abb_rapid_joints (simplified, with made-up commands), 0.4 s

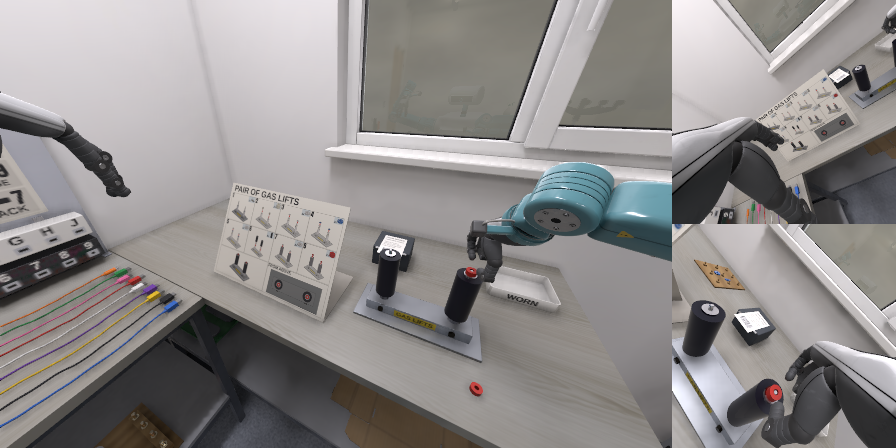R joints 121 42 -98 99 -109 71 -118, 628 -187 199, -1 0 -100, 100 0 -1, 22, tips 17 21 106, 17 73 108, 6 43 74. L joints 156 79 -81 118 104 -109 41, 380 365 398, 0 0 -100, -100 0 0, 96, tips 15 12 123, 21 -106 124, 4 -106 125. Torso joints 172. Base. Head 12 29. Camera 219 19 501, 86 18 -48, 21 -98 0
T_ROB_R: MoveAbsJ [121.4,41.7,-98.1,99.0,-109.0,71.4,-118.4], v10, fine, tool0;
T_ROB_R: g_MoveTo 21.8;
T_ROB_R: Set_thumb [16.8,21.3,106.5];
T_ROB_R: Set_index [16.8,72.8,107.9];
T_ROB_R: Set_middle [6.2,43.5,73.9];
T_ROB_L: MoveAbsJ [156.4,79.2,-81.3,118.1,103.7,-108.7,41.4], v10, fine, tool0;
T_ROB_L: g_MoveTo 96.0;
T_ROB_L: Set_thumb [15.1,12.0,123.1];
T_ROB_L: Set_index [21.2,-105.7,124.2];
T_ROB_L: Set_middle [4.1,-106.2,125.3];
Set_torso [172.3];
Set_base [0.0,0.0,0.0];
Set_head [11.9,28.9];

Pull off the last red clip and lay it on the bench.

T_ROB_R: MoveAbsJ [120.8,41.5,-98.2,98.5,-110.1,70.8,-118.0], v20, fine, tool0;
T_ROB_R: Set_thumb [16.5,20.6,107.0];
T_ROB_R: Set_index [16.8,73.3,107.6];
T_ROB_R: Set_middle [6.2,43.4,73.2];
T_ROB_L: MoveAbsJ [156.5,79.1,-81.2,118.0,103.8,-108.8,41.4], v10, fine, tool0;
